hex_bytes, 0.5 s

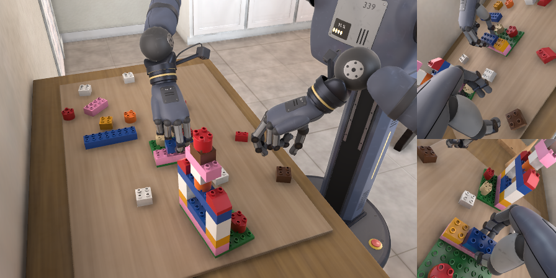R -61 514 648, 0 100 0, 32 0 -95, 25, tips 15 26 124, 23 67 125, 6 66 125, -10 42 56, -22 42 51. L 152 473 576, 0 100 0, 100 0 -7, 43, tips 15 -18 124, 24 -76 125, 6 -76 125, -10 -40 66, -21 -39 60. Base. Camera 576, 1 62 79, 100 -1 0

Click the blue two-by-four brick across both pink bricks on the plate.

8248058427F07FD7C9E458008008008008008008008008008008008008008008008008008008008008008B5800800800800800800800800800800800800800800800800800800
